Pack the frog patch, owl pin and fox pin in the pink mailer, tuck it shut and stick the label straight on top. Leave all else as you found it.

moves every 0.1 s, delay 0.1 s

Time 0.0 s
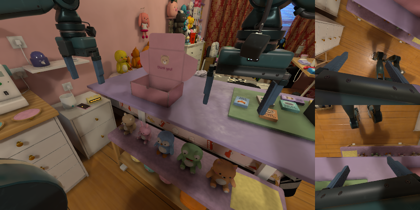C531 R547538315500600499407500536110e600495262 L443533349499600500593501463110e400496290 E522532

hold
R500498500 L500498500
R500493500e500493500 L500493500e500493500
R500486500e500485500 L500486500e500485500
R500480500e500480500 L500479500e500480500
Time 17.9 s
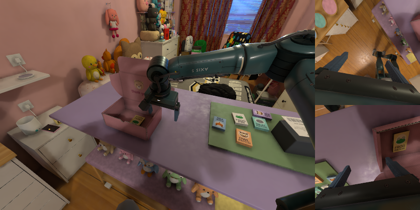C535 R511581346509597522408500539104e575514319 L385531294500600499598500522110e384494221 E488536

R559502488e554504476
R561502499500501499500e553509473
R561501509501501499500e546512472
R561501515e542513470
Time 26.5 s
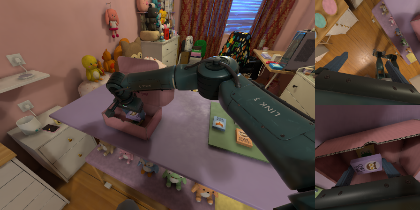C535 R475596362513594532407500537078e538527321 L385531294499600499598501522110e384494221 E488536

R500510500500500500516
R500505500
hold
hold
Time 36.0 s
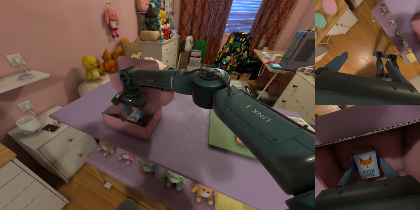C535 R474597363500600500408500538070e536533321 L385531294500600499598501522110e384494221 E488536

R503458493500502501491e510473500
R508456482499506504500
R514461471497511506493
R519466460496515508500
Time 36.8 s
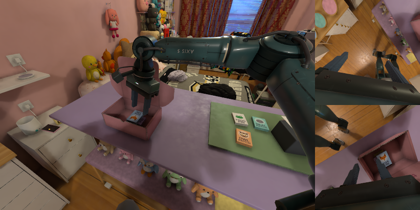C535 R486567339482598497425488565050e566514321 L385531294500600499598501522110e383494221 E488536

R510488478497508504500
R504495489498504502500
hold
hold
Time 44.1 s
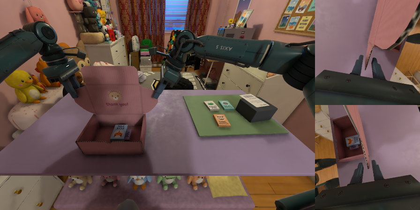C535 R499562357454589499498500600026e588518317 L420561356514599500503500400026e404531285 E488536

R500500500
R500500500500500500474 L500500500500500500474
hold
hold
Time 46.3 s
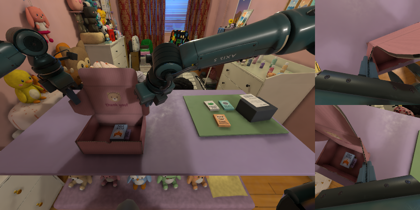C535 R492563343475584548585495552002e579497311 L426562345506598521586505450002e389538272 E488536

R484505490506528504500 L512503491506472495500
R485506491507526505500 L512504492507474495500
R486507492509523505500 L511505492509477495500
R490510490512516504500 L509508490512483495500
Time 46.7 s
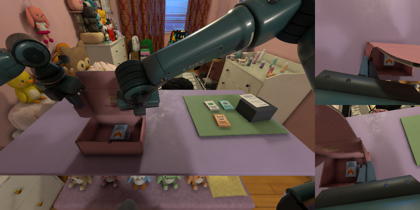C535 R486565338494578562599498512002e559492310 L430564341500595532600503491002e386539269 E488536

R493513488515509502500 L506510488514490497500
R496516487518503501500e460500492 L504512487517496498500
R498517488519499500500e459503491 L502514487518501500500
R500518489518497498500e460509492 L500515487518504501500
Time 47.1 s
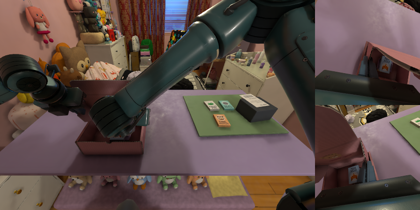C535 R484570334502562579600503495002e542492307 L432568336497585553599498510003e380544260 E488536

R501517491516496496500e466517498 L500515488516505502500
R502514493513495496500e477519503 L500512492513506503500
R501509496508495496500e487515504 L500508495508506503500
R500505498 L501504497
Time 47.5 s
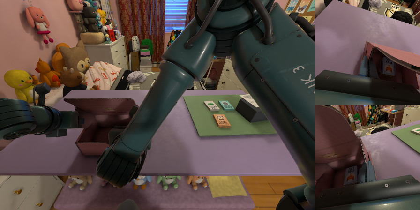C535 R485577330499540592600501501002e528497305 L432574332497569573600500504003e375549247 E488536

hold
hold
hold
L502501500499502500518
hold
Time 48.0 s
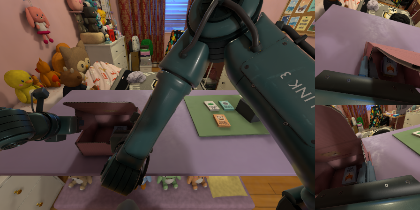C535 R485578330498537593600500503002e527499306 L431575331497566575600501502003e374550244 E488536

hold
R499501500
L499500501500500500500
hold
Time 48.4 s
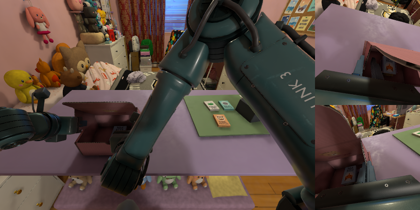C535 R485578329497537593600499503002e526499306 L432575331499567574600501501021e374550244 E488536

L500499498500500500507
L500496494499500500500
L496491489498500500519
L488487484498500500500
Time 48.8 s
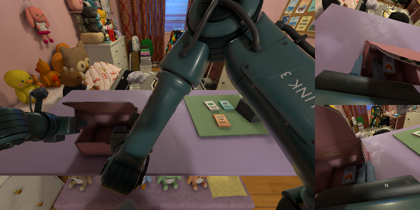C535 R485578329497538593600499503002e527499306 L432574329499567574600501501032e374549244 E488536

L480484483497498499508
L472484487495495496500
L473483493492490490504
L482482498488485485500
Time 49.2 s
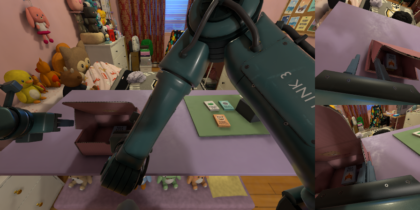C535 R485578329497538593600499503002e527499306 L423567322498572569600497506048e371545235 E488536

L491481501485480481504
L496480502484478479500
L498480502483477478505e506491525
L499479503483477478500e506489523
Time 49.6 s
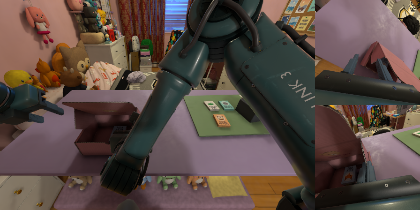C535 R485578329497538593600499503002e526499306 L419558322503585553588473538056e372541239 E488536

L500479503483477478504
L501479503483477479500
L506480507483477479503
L514482514485478480500
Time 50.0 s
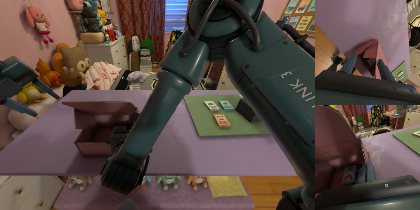C535 R485577329497538593600499503002e527499306 L419549323518592534557462573064e375537249 E488536

L525486522486479480500
L537490530486480481500
L546495529487482483500
L551499520488484484500
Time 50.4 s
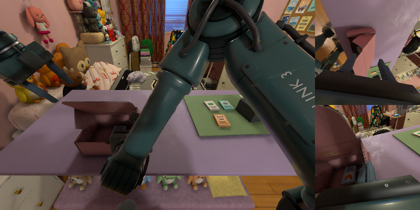C535 R485577329497538593600499503002e527499306 L432543334537590522521468593064e382535263 E488536

L545502509490486487503e514503517
L533503502494490491500e506502507
L519502499497495494500
L508501499
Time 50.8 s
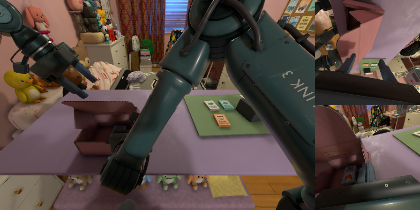C535 R485577329497538593600499503002e527499306 L449543338548585519499479598067e389535272 E488536

hold
hold
L499500500
hold
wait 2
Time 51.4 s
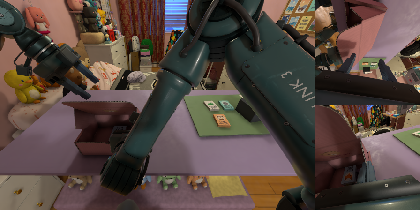C535 R485577329497538593600499503002e527499306 L450544337550585519498479598067e389536272 E488536

L502502497501499500500
L504504493502499500500
L505507488504499500500
L505510484507499500500
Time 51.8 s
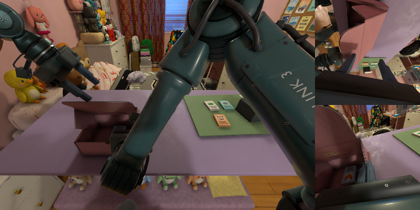C535 R485577329497538593600499503002e527499306 L451545335549584521497477597067e388537271 E488536

L504515483510499500500
L503520485512500500500
L502524489513501500500
L501525494512500500500
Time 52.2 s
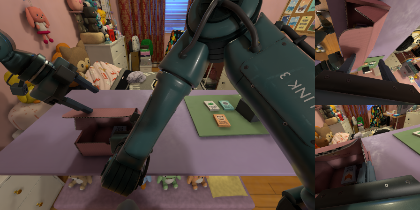C535 R485578329497538593600499504002e526499306 L452551329548580536496461592066e381541262 E488536

L501521497509500500500
L501515499506501500500
L501509500
hold
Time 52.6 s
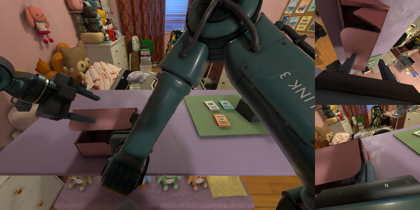C535 R485578329497537593600499504002e526499306 L452558328548575545497450586066e378546254 E488536

hold
L501500499
L500496498
L500491497
R500500500500500499513 L500489497
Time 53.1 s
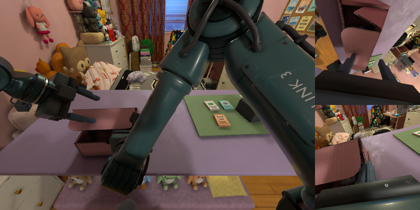C535 R484578329497538593600499504002e527499306 L453557327548575545497450587067e378546254 E488536

L500492498
R500501499 L500497500
R500501495498501500500 L500499500
R501502490496501500500
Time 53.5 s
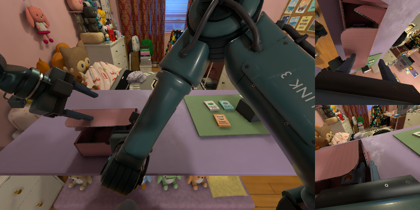C535 R485578329497538593600498504015e526499306 L453553326548575545497450587067e378545255 E488536

R502503484492500500500
R506504480488501500500
R517505482482503501500
R528507490478504502503
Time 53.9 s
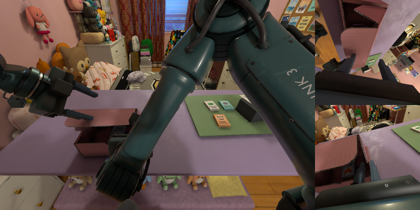C535 R486579323498548588600499503015e529498307 L453553326548575545497450587067e378545255 E488536

R532506505476503504500 L501501500
R530503519476501506503e581500511 L501503499
R520498534479498510500e584507504 L501506498
R509494545482495514505e578516499 L500508496
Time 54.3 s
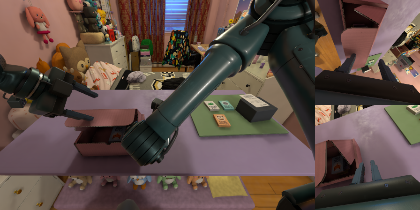C535 R498581324499575566600503498019e557498313 L453553326548575545497450587067e378545254 E488536

R504493551484493516500e566522496 L500509495
R500492553485492516511e548524497 L500508496
R491494550486493514500e521523503 L500506497
R481495548486495511516 L500505498
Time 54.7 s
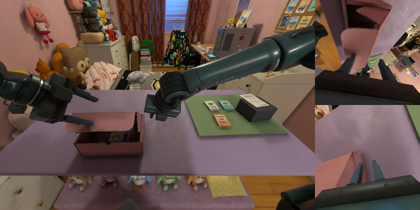C535 R500578345476587544597525504033e584506313 L453557324548575545497450587067e377546252 E488536

R469498542486496508500
R459500536487497506520
R452503525491498504500
R448504514495498502515
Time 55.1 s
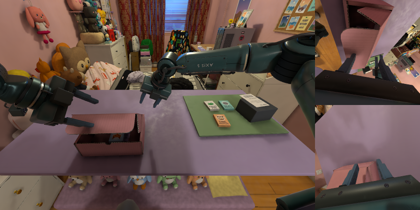C535 R488577364462590523592538502057e576515319 L453558323548575545497450587067e376546251 E488536

R446506505498499501500
R448507500
R459505498
R473504498
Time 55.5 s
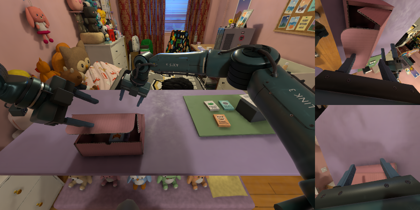C535 R465579367460590517591541501072e554521323 L453558324548575545497450587067e376546251 E488536

R486502498
hold
hold
hold
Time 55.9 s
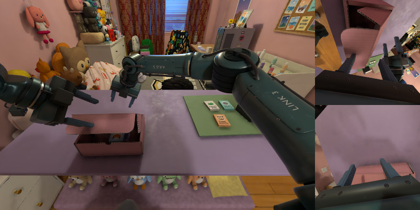C535 R458580367460590518591541501072e547522322 L453558324548575545497450587067e376546251 E488536

R496506498498499499500
R492512496496497499500
R486521492493495498500
R483527489491494498500
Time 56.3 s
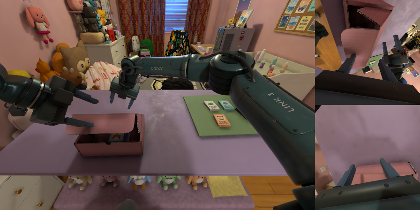C535 R457582366460591514592540502072e545524322 L453558324548575545497450587067e376546251 E488536

R485528486491494498500
R491522487493496498500 L500501500501500500494
R495514489496498499500 L500503500
R498507493498499500500 L500506500500499500495
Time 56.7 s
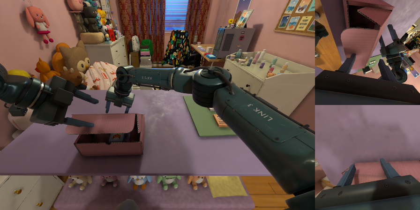C535 R451593360463593500593537504072e535533321 L453558323548575545497450587063e376546251 E488536

R501504497 L500510501
L500514501
R500501499 L500516503
L500515505
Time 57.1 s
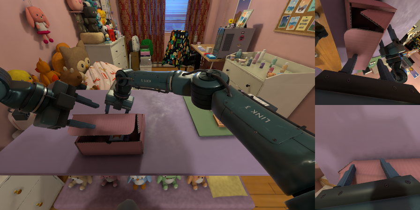C535 R451595358463593498593537505072e536534321 L453561323548575545496450587058e376548250 E488536

L499515508
L499516510
L499515510
L500514508
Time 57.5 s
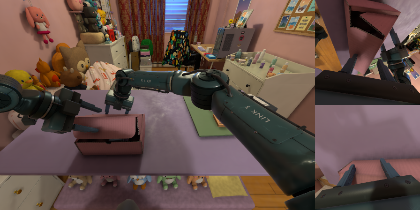C535 R451595359463593498593537505072e535534321 L452568326548575545496450587058e376551250 E488536

L500511506
L500508505
hold
hold
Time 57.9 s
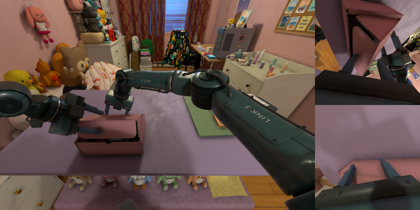C535 R451595358463593498593537505072e535534321 L452572328548575545496451587059e377552251 E488536

hold
L500503502
L500506501
L500511499
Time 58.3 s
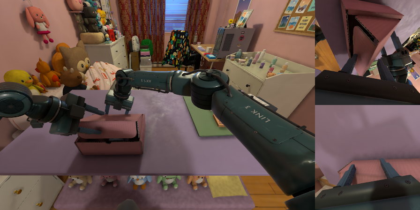C535 R451595358463593498593537505072e535534321 L452572328548575545496451587059e377553251 E488536

L500514498501499500505e498501494
L500515495500499501500
L500514492498500501514
L500512488494500501500
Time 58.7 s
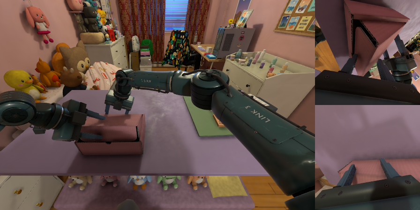C535 R451595358463593498593537505072e535534321 L452578326547576545496451587058e376553248 E488536

L501511485490499502517
L501510484486498503500
L501511486484499503500
L501513490484499503500
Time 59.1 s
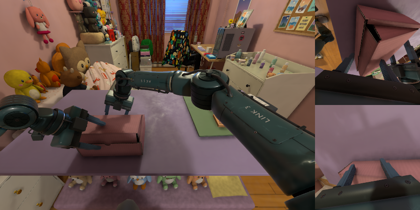C535 R451595358463593498593537505072e535534321 L453582321545582536495462592077e377553249 E488536

L501513495486499503500
L501510497490500502500
L500507499495500501500
L500504499
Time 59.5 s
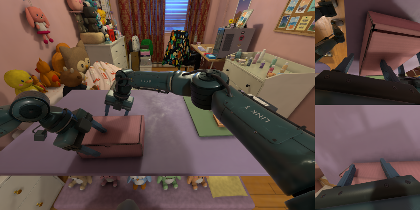C535 R451595358463593498593537505072e535534321 L453587318541589520495481598077e379554254 E488536

L500502500499500500500
hold
hold
R503493501500500500478 L499495500500500500497
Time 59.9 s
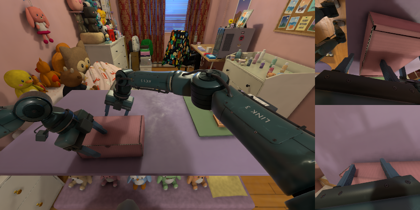C535 R451595358463593498593537505072e536534321 L453588318541589518495482598077e379554255 E488536

R507484502500499500474 L500489501500500500481
R515472502 L505481507499502500500
R523465500500499500478 L512476513498504501476
R534465496 L522477522497507501500
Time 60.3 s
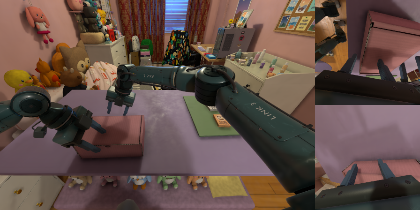C535 R454589359463593498593537505055e539530322 L454583319542589517496483598058e380553257 E488536

R541469491499500500494 L531480530496509501476
R543472490e547478498 L535483534495511502500
R541475489 L537484535495511502477
R531482491 L537484535496511501500
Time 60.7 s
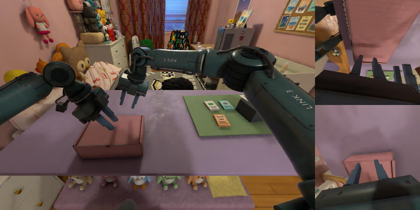C535 R470574357463593498593537505040e558520323 L465574331541591506509489599025e394549276 E488536

R520489494 L537483535496511501484
R510495497 L531486530497509501500
L518492517
L509496505
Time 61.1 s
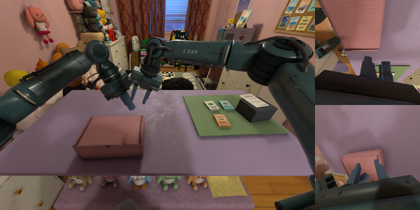C535 R481568356462592498592538504040e569517321 L479568345540591493524497597000e415542292 E488536

hold
L504499501500503502500
L504499501
hold
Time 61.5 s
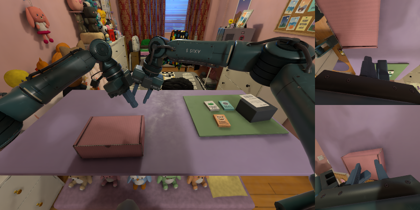C535 R481567355460592497592540503040e570517321 L480567347542591494524496597000e416542292 E488536

R495505496
R499505500
R506505505
R517504513
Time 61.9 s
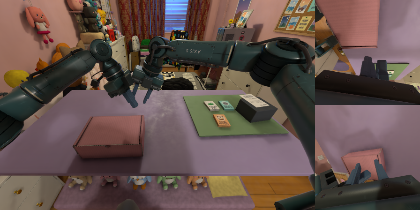C535 R482567356460592497591540503040e571518321 L481567347542590493524496597000e417542292 E488536

R529503519501500495497
R541501515500501494500
R550500508500503493500
R558500499500504490500 L500500499500500501500
